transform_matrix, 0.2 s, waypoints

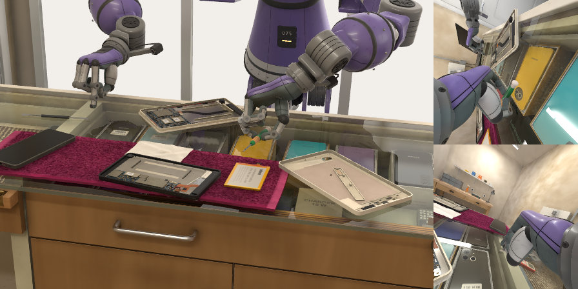R 649 -342 35, 57 -2 -82, 78 -31 55, 0, tips 21 44 80, 18 46 124, 6 43 74, -10 40 66. L 687 15 1, 53 -13 -84, 23 97 0, 2, tips 18 -33 107, 19 -57 108, 6 -44 65, -10 -42 58. Camera 1964 187 538, -90 -18 -39, -20 98 2
right matrix: 0.265 0.777 0.571 0.649 0.952 -0.306 -0.025 -0.342 0.155 0.550 -0.821 0.035; gripper: 0.000; thumb: 0.021 0.044 0.080; index: 0.018 0.046 0.124; middle: 0.006 0.043 0.074; ring: -0.010 0.040 0.066
left matrix: -0.816 0.235 0.528 0.687 0.196 0.972 -0.128 0.015 -0.543 -0.001 -0.840 0.001; gripper: 0.002; thumb: 0.018 -0.033 0.107; index: 0.019 -0.057 0.108; middle: 0.006 -0.044 0.065; ring: -0.010 -0.042 0.058

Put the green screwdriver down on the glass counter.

right matrix: 0.265 0.777 0.571 0.649 0.952 -0.305 -0.025 -0.342 0.154 0.550 -0.821 0.035; thumb: 0.021 0.044 0.081; index: 0.017 0.047 0.125; middle: 0.006 0.043 0.075
left matrix: -0.821 0.231 0.523 0.686 0.190 0.973 -0.131 0.015 -0.539 -0.008 -0.842 0.002; gripper: 0.007; thumb: 0.018 -0.030 0.107; index: 0.019 -0.060 0.108
